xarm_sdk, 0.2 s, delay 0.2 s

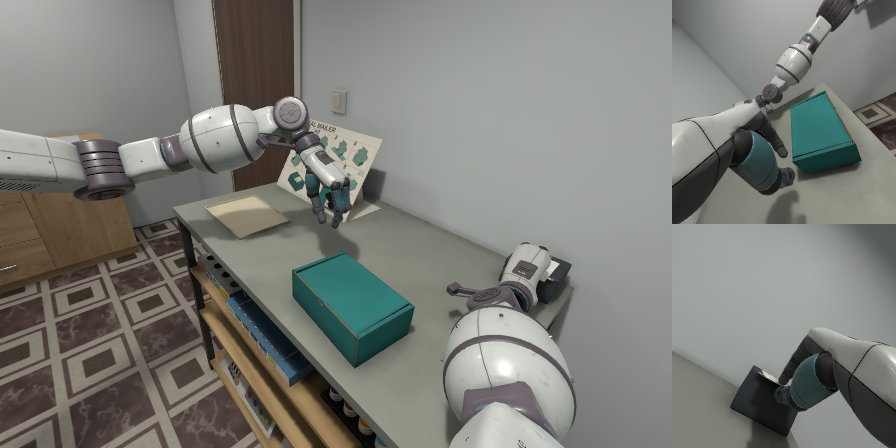R 1098 -264 80, 82 0 -57, 57 -1 82, 0, tips 22 45 154, 24 71 155, 9 54 93. L 794 111 158, 2 -11 -99, -16 98 -11, 8, tips 22 -37 153, 24 -78 154, 8 -54 93. Base. Camera 347 -378 509, 61 63 -48, 74 -67 5
right.set_servo_cartesian([1097.9, -263.6, 79.9, 125.0, -0.2, 89.7])
right.set_gripper_position(0)
right.move_thumb(21.6, 45.1, 153.6)
right.move_index(24.3, 70.9, 155.2)
right.move_middle(8.8, 54.3, 93.3)
left.set_servo_cartesian([794.1, 110.8, 157.5, -173.7, 0.4, -170.9])
left.set_gripper_position(59)
left.move_thumb(21.7, -37.1, 152.6)
left.move_index(23.5, -77.6, 154.2)
left.move_middle(8.2, -54.0, 92.7)
base.move(0.0, 0.0, 0.0)

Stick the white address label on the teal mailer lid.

right.set_servo_cartesian([1098.8, -263.7, 79.1, 125.0, -0.2, 89.8])
right.move_thumb(22.7, 57.7, 148.9)
right.move_index(27.0, 53.8, 149.8)
right.move_middle(8.8, 53.8, 89.8)
left.set_servo_cartesian([794.6, 110.7, 157.2, -173.7, 0.3, -170.8])
left.set_gripper_position(79)
left.move_thumb(21.6, -35.7, 152.8)
left.move_index(23.4, -80.9, 154.5)
left.move_middle(8.0, -54.1, 93.0)
base.move(0.1, -0.1, 0.0)
